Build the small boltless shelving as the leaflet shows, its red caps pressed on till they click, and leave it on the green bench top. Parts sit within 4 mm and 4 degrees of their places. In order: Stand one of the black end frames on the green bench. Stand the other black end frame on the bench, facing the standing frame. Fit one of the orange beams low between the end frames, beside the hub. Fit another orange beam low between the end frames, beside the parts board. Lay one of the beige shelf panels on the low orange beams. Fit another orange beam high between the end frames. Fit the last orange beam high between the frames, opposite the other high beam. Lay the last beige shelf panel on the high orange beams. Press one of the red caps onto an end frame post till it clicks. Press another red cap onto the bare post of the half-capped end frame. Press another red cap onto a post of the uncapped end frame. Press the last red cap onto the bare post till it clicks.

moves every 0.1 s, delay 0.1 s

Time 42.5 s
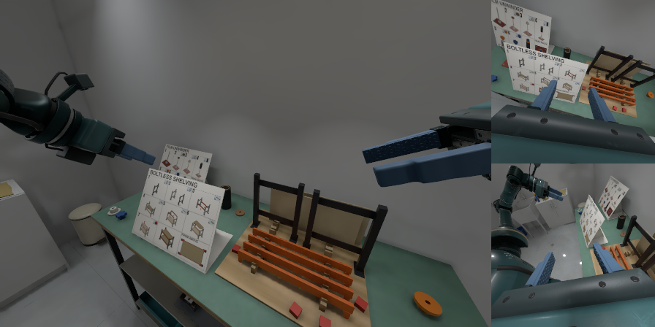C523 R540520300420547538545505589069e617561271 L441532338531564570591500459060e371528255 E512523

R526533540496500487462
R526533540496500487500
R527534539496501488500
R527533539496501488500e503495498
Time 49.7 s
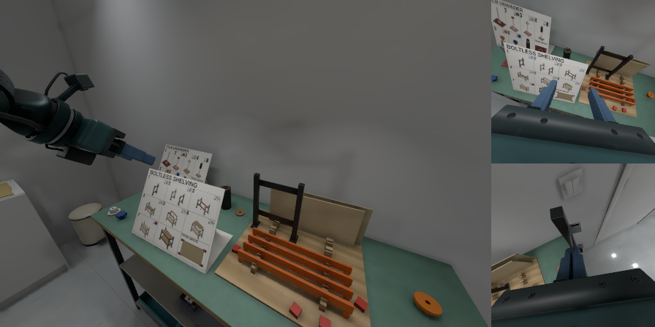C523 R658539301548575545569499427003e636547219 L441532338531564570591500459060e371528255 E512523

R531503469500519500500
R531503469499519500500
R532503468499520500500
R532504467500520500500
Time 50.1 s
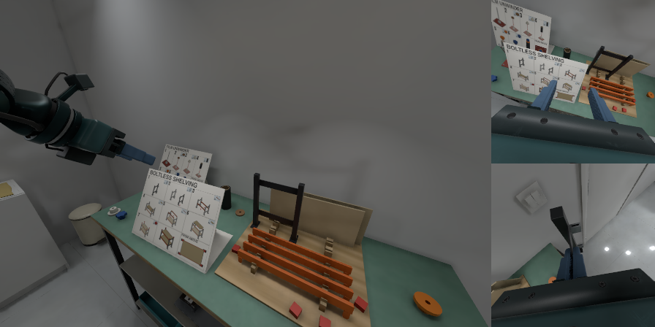C523 R672541288559575530545499411003e635544211 L441532338531564570591500459060e371528255 E512523

R533504465500520500500
R534503464500519500500
R535504464500519501500
R537504462500520500500
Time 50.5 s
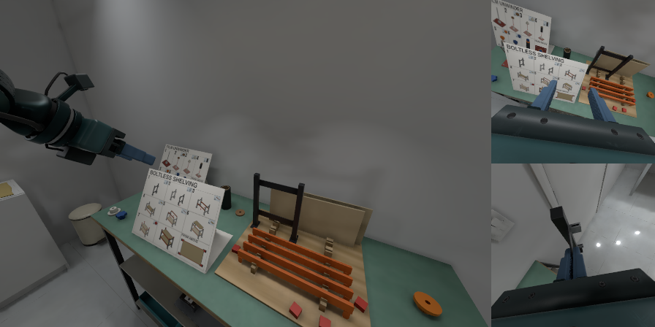C523 R687544274566575511518499402003e634542206 L441532338531564570591500459060e371528255 E512523

R538505460499520500500
R539505459500519500500
R539505460500517501500
R534504465500514500500
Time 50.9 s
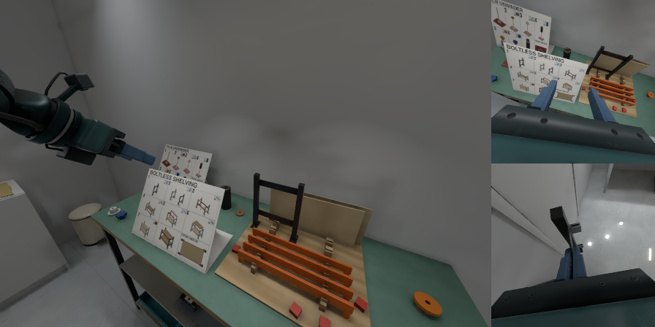C523 R703547258566575492489499401003e634541205 L441532338531564570591500459060e371528255 E512523

R526503473500510500500
R513500485500505500500
R503499495
hold
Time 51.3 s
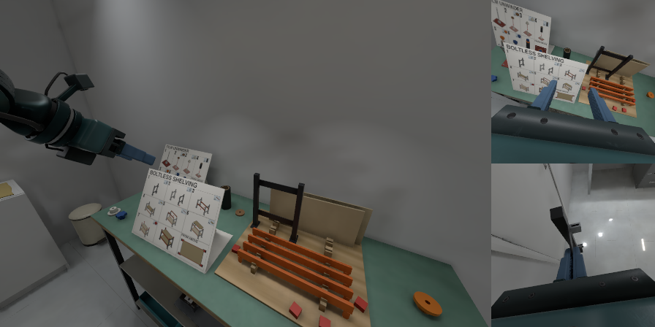C523 R715549246564575482473499404003e634543208 L441532338531564570591500459060e371528255 E512523

hold
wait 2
R498497501
hold
hold
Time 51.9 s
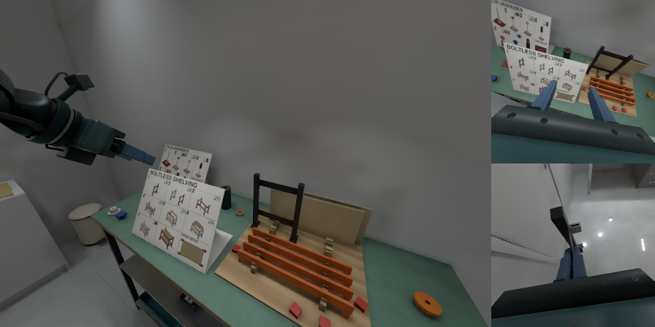C523 R715549247564575482474499403003e635543208 L441532338531564570591500459060e371528255 E512523

hold
hold
B500502502
B502504504
B503506506
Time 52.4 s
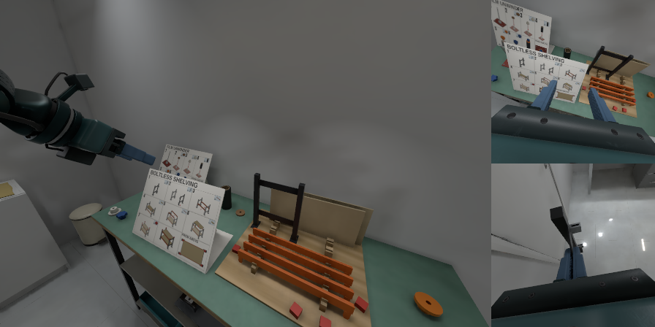C523 R715549247564575482474499403003e634543208 L441532338531564570591500459060e371528255 E512523

B503507506
B502506505
hold
hold
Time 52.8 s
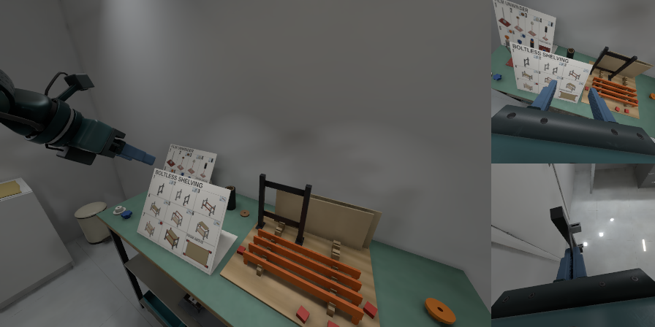C523 R715548247564575482474499403003e635543208 L441532338531564570591500459060e372528255 E512523

hold
hold
B501501501
B501502502
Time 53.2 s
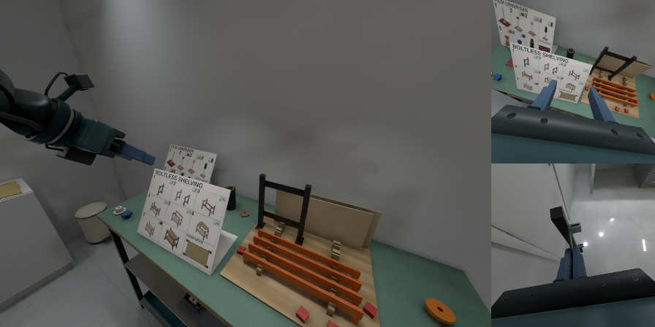C523 R715549247564575482474499403003e634543209 L441532338531564570591500459060e371528255 E512523

B501503502
B501503502
B501502502
B501502503
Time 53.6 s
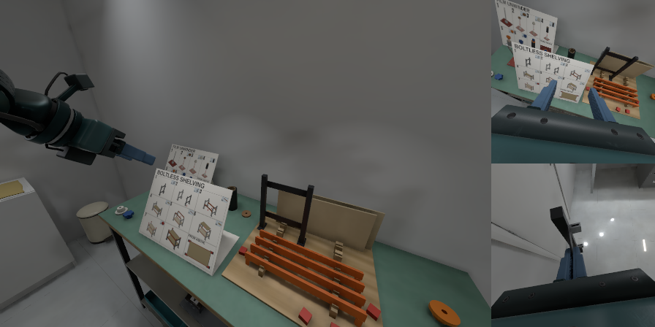C523 R715548247564575482474499403003e635543208 L441532338531564570591500459060e371528255 E512523

B501503503
B501504503
B502504503
B502504504
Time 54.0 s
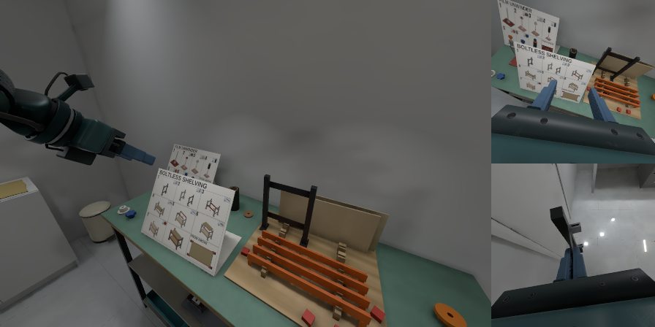C523 R715548247564575482474499403003e635543208 L441532338531564570591500459060e371528255 E512523

B502504504
B502504504
B502505504
B502505505
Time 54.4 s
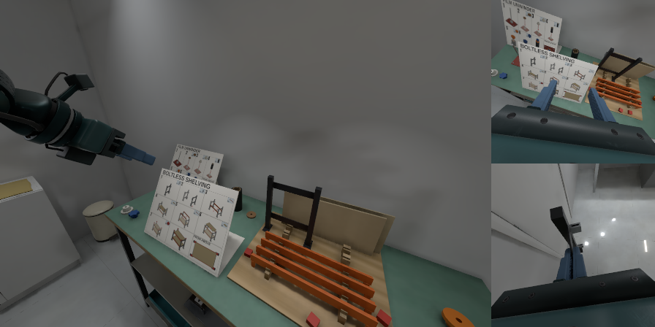C523 R715549247564575482474499403003e635543208 L441532338531564570591500459060e371528255 E512523

B502505505
B502505505
B502505504
B502505504
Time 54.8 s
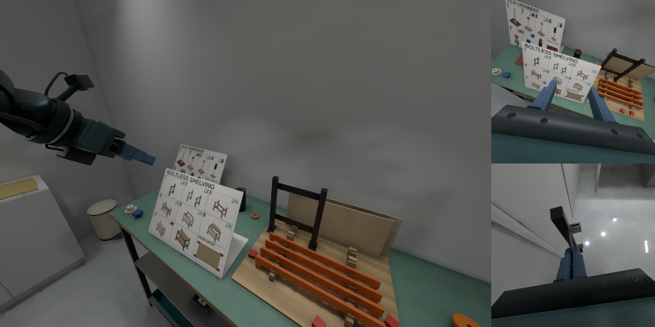C523 R715549247564575482474499403003e635543208 L441532338531564570591500459060e371528255 E512523

B502505505
B502505505
B502505505
B502505505
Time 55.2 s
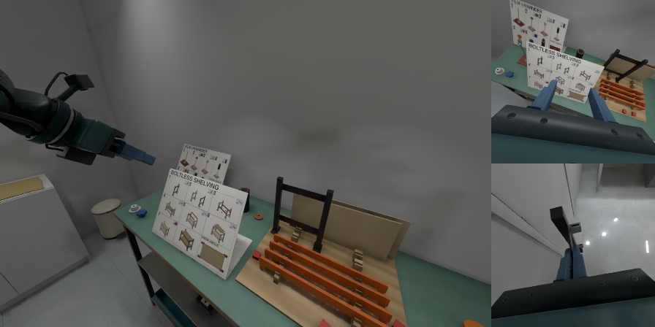C523 R715548247564575482474499403003e635543208 L441532338531564570591500459060e371528255 E512523

B502505505
B502505504
B502505504
B502505505
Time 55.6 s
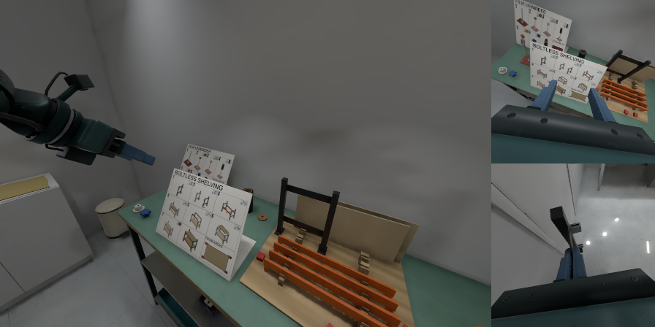C523 R715548247564575482474499403003e635543208 L441532338531564570591500459060e371528255 E512523

B502505505
B502505504
B502504504
B502504504
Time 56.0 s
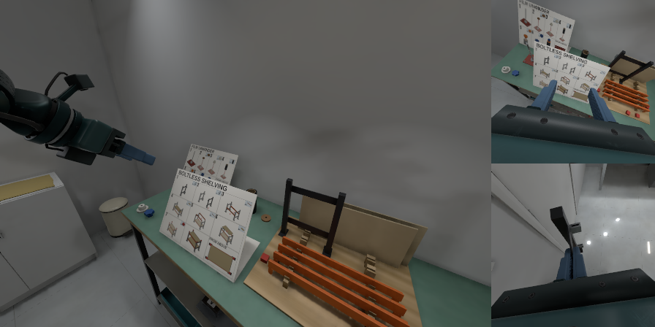C523 R715548247564575482474499403003e635543208 L441532338531564570591500459060e371528255 E512523

B502504504
B502504503
B501503503
B501503503
